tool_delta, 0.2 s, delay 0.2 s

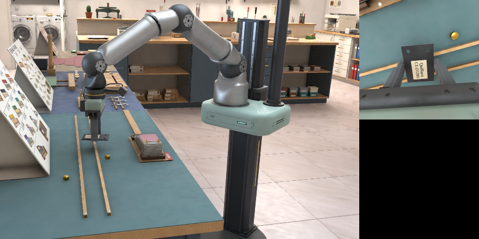R -251 418 1245, 0 100 0, 6 0 -100, 57. Camera 471, 1 28 96, 100 -4 0

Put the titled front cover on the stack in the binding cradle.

R583522483501501575495
